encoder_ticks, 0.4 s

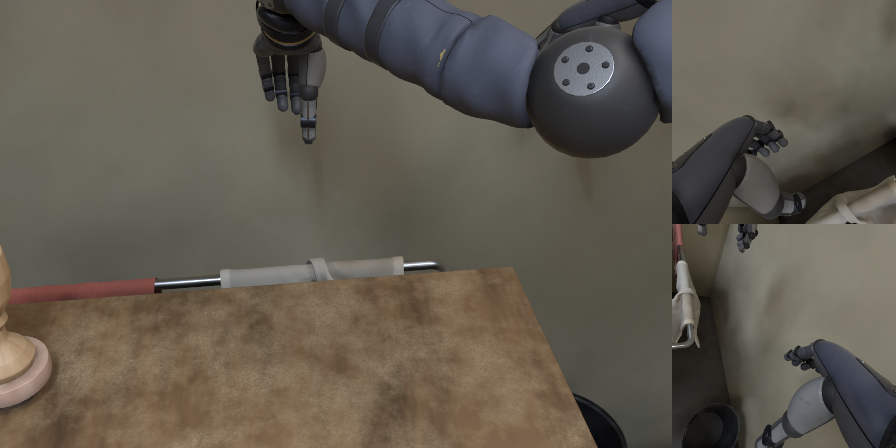R joints 24 -6 -55 108 -15 -106 50, 434 79 922, 0 0 -100, 100 0 0, 96, tips 15 -12 123, 21 106 124, 4 106 125, -13 107 122, -28 104 102. L joints 48 36 -27 63 69 -72 -43, 657 322 917, 1 0 -100, -71 71 0, 64, tips 15 -7 124, 21 -86 125, 4 -86 125, -13 -87 121, -28 -90 109. Torso joints 742. Camera 82 928 1302, 56 -63 -54, -76 -65 -3
2324,1975,1426,3280,1882,847,2613,96,15,-12,123,21,106,124,4,106,125,-13,107,122,-28,104,102,2592,2454,1739,2761,2830,1229,1555,64,15,-7,124,21,-86,125,4,-86,125,-13,-87,121,-28,-90,109,742

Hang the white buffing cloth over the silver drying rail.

2324,1975,1426,3280,1882,847,2613,96,15,-12,123,21,106,124,4,106,125,-13,107,122,-28,104,102,2593,2483,1751,2815,2842,1190,1588,96,15,12,123,21,-106,124,4,-107,125,-13,-103,121,-28,-104,103,742
